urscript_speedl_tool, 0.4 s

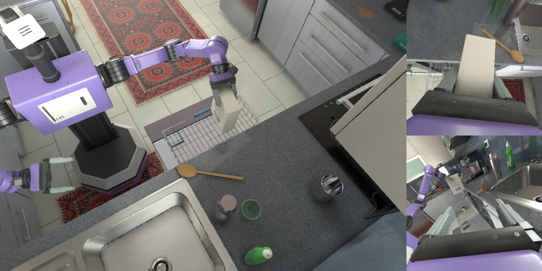R -443 918 308, 98 7 17, 14 27 -95, 94. L 137 869 618, 24 77 -59, -92 0 -38, 64. Camera 1318, 4 89 46, 100 -5 0

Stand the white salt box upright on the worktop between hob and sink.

speedl(in_tool([0.000, 0.000, 0.000, 0.00, 0.00, 0.00]), a=5) # right
rq_move(0) # right
speedl(in_tool([0.122, -0.038, 0.095, 0.18, 0.04, -0.19]), a=5) # left
rq_move(107) # left
